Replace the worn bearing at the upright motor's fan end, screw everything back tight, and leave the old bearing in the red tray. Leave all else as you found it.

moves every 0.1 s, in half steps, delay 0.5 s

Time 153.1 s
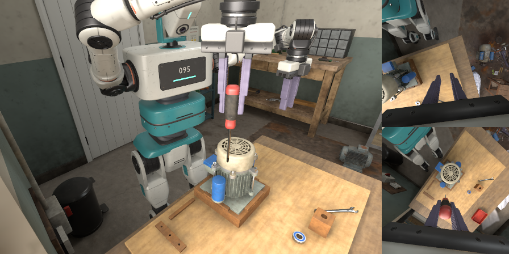C529 R521552360500600500589500454029e451506378 L589585440500600500582500557030e604533512

R474542457498608499500 L496500495500504500500
R472542456498606499500 L478502475500528500500
R472540456500606500500 L460502450500556500500e496480446
R472540453500608500500 L443504428500580500500
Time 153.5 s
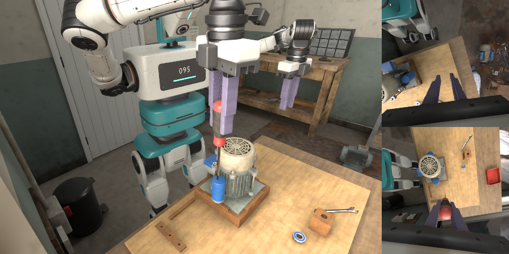C529 R514558350500600500526500404029e445507376 L589585440500600500582500557030e604533512

R473540454500608500500e487520484 L432504416500594500500
R474542457500608500500e485526480 L427504412500600500500
R472542456500606500500e485530480 L428504411497602500500
R472540456500606500500e487532481 L428504411497600500500
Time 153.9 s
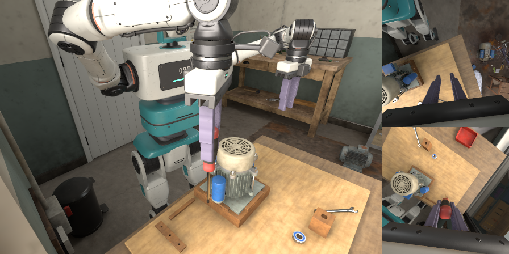C529 R508567340500600500447500415029e441509373 L586585436500600500590500544030e604531505

R474538457498606499500e487532481 L429504413500598500500
R474538457499604502500 L434506420500594500500
R476536461500594500500e496524488 L445510432497584500500
R486520478500556500500e494520491 L468522458497566500500
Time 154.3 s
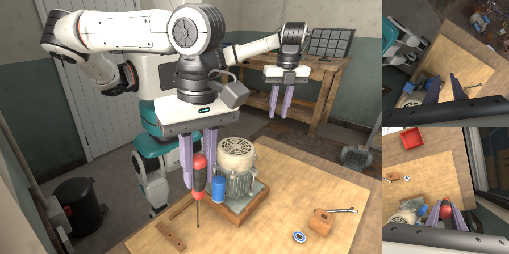C529 R502577330500600500402500482029e438514369 L571586417500600501596500473030e600528483

R495504494500520500500 L487530484497546500500
L497522498497526500500
hold
L501500498500500500500
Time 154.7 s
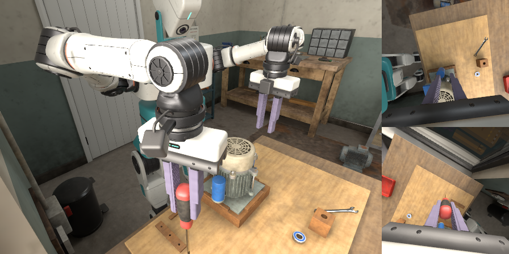C529 R496585320500600500418500558029e436521366 L556587399500600501553501415030e590529462

hold
hold
L500500503
hold
